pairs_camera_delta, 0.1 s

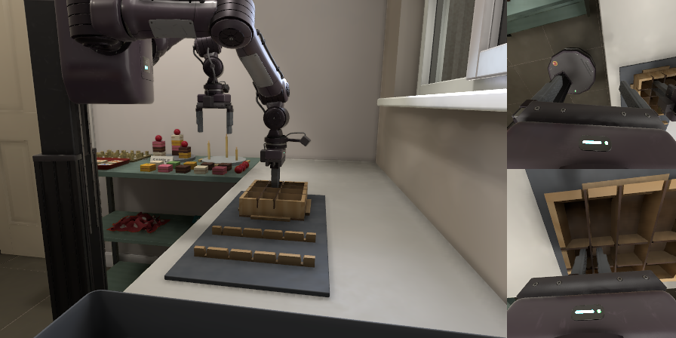R 67 55 1017, 0 98 19, -19 19 -96, 18. L -136 -137 1169, -1 98 19, 89 9 -45, 110. Base. Camera 301, 0 -98 -19

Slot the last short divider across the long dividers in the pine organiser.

R: position x=-1 y=-10 z=-3 rotation rx=+0.1 ry=+0.1 rz=-0.1 | L: position x=+0 y=+0 z=+0 rotation rx=+0.1 ry=+0.0 rz=+0.0 | base forward=+0 left=+0 turn_left=+0.0
